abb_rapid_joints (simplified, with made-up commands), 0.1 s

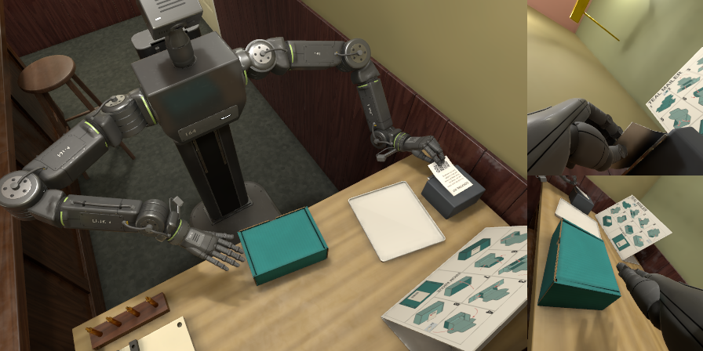R joints 102 66 -117 128 61 -33 33, 458 -152 966, 10 10 -99, 71 69 14, 25, tips 47 87 62, 22 120 82, 3 129 86, -14 122 82, -34 103 71. L joints 51 77 -99 79 -73 -70 167, 535 557 945, 93 24 -29, -28 -7 -96, 0, tips 13 -36 104, 20 -45 105, 6 -46 105, -8 -34 49, -18 -34 44. Torso joints 731. Base. Camera 887 -135 1818, -55 20 -81, 47 88 -10
T_ROB_R: MoveAbsJ [101.8,65.7,-116.6,127.9,60.5,-33.2,32.9], v10, fine, tool0;
T_ROB_R: g_MoveTo 24.7;
T_ROB_R: Set_thumb [46.9,87.2,62.4];
T_ROB_R: Set_index [22.1,120.3,81.6];
T_ROB_R: Set_middle [3.3,128.7,85.9];
T_ROB_R: Set_ring [-14.5,121.6,82.1];
T_ROB_R: Set_little [-33.7,102.9,71.4];
T_ROB_L: MoveAbsJ [50.6,76.5,-99.1,78.8,-72.9,-70.2,167.5], v10, fine, tool0;
T_ROB_L: g_MoveTo 0.0;
T_ROB_L: Set_thumb [13.3,-35.8,103.5];
T_ROB_L: Set_index [20.1,-45.2,105.1];
T_ROB_L: Set_middle [5.7,-45.6,104.6];
T_ROB_L: Set_ring [-8.2,-33.6,48.9];
T_ROB_L: Set_little [-18.1,-33.8,44.0];
Set_torso [730.8];
Set_base [0.0,0.0,0.0];

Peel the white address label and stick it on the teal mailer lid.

T_ROB_R: MoveAbsJ [101.8,65.6,-116.6,127.8,60.6,-33.1,32.8], v10, fine, tool0;
T_ROB_R: g_MoveTo 24.6;
T_ROB_R: Set_thumb [47.1,87.2,63.1];
T_ROB_R: Set_index [22.0,120.4,81.4];
T_ROB_R: Set_middle [3.3,128.7,86.0];
T_ROB_R: Set_ring [-14.9,120.9,81.6];
T_ROB_R: Set_little [-33.7,102.9,71.3];
T_ROB_L: MoveAbsJ [54.7,83.0,-95.9,87.5,-72.2,-64.0,163.0], v400, fine, tool0;
T_ROB_L: Set_thumb [14.1,-41.2,101.5];
T_ROB_L: Set_index [19.4,-42.6,103.9];
T_ROB_L: Set_middle [5.3,-42.9,103.5];
T_ROB_L: Set_ring [-8.2,-34.6,47.9];
T_ROB_L: Set_little [-17.8,-34.1,43.6];
